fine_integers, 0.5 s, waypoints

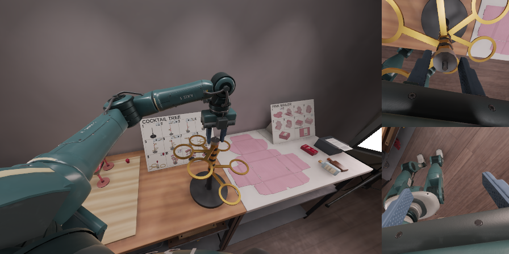R 215 -250 472, 0 0 -100, 0 -100 0, 110. L 493 114 344, 0 -1 -100, 57 -82 1, 43. Base. Head 25 34. Camera 109 38 661, 75 35 -56, 43 -90 0
21539,-24984,47231,-31414,-3,-2,11000,49291,11379,34417,29860,9439,-28,4278,0,0,0,4398,5999

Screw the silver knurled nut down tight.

21515,-24998,47190,-31413,-3,-2,11000,49287,11332,34431,25868,17652,51,2678,1,39,-9,4397,5999
